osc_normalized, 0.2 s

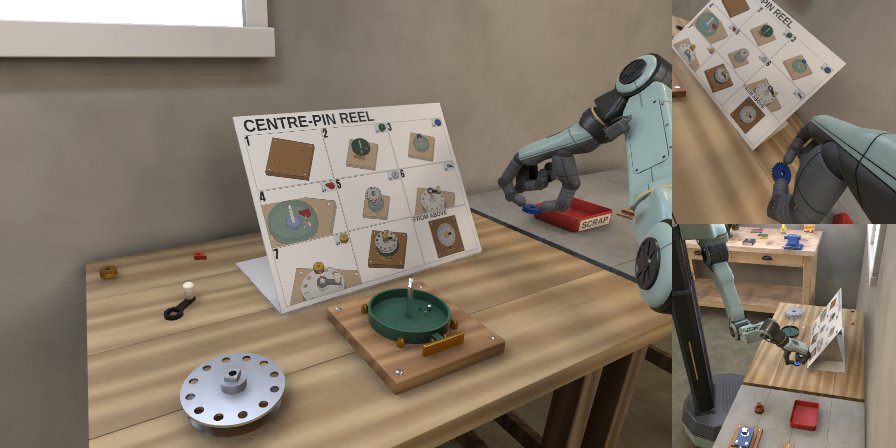R 407 -468 92, 3 -1 -100, 100 -3 3, 15, tips 23 32 130, 24 78 131, 8 54 76, -14 51 67. Base. Camera 198 364 365, 58 -72 -37, -77 -63 1

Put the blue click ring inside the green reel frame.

[-0.101, 0.277, 0.057, -0.001, 0.013, -0.031, 1.00, 0.000, 0.000, 0.000, 0.000, 0.000, 0.000, 0.000, 0.000, 0.000, 0.000, 0.000, 0.000, 0.000, 0.000, 0.000]
